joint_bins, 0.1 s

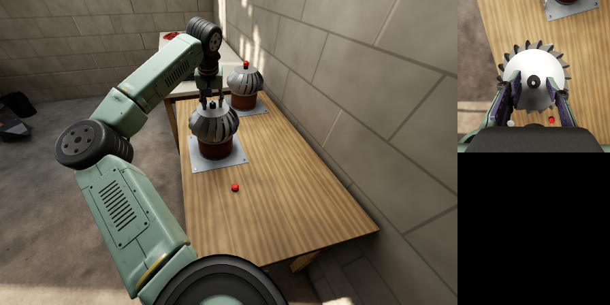R joints -43 100 70 87 94 95 143, 843 -10 1007, 33 -3 -94, -12 -99 -1, 47. Torso joints 619. Base. Head -6 45. Camera 237 -8 1350, 70 -7 -71, -10 -99 0

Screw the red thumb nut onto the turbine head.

122 130 125 141 125 132 108 100 128 128 128 128 128 128
